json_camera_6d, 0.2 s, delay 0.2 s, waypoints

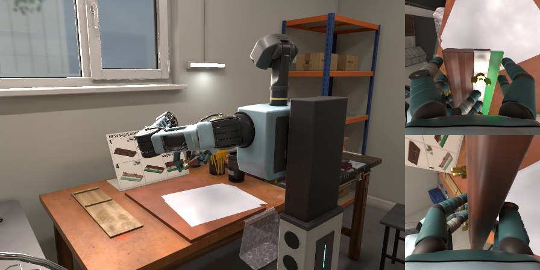R -39 118 1393, -75 66 11, 66 75 -2, 11, tips 18 -11 129, 19 16 132, -19 16 131, -19 -11 128. L -51 124 1327, 52 85 1, -81 49 31, 101, tips 18 58 131, 19 -59 132, -19 -59 131, -19 59 131. Base. Camera 574, 0 -98 -21
{"right": {"position": [-0.039, 0.118, 1.393], "rotation": [0.097, -0.061, 0.993, 0.659, 0.752, -0.018], "gripper": 0.011, "thumb": [0.018, -0.011, 0.129], "index": [0.019, 0.016, 0.132], "middle": [-0.019, 0.016, 0.131], "ring": [-0.019, -0.011, 0.128]}, "left": {"position": [-0.051, 0.124, 1.327], "rotation": [-0.261, 0.172, -0.950, -0.814, 0.491, 0.312], "gripper": 0.101, "thumb": [0.018, 0.058, 0.131], "index": [0.019, -0.059, 0.132], "middle": [-0.019, -0.059, 0.131], "ring": [-0.019, 0.059, 0.131]}, "base": [0.000, 0.000, 0.000]}

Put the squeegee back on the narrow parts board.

{"right": {"position": [-0.039, 0.118, 1.392], "rotation": [0.097, -0.061, 0.993, 0.660, 0.751, -0.018], "gripper": 0.000, "thumb": [0.018, 0.018, 0.111], "index": [0.020, -0.030, 0.095], "middle": [-0.018, -0.027, 0.098], "ring": [-0.018, 0.028, 0.097]}, "left": {"position": [-0.052, 0.123, 1.327], "rotation": [-0.258, 0.171, -0.951, -0.813, 0.493, 0.310], "gripper": 0.073, "thumb": [0.018, 0.030, 0.132], "index": [0.019, -0.018, 0.130], "middle": [-0.019, -0.018, 0.130], "ring": [-0.019, 0.018, 0.130]}, "base": [0.000, 0.000, 0.000]}
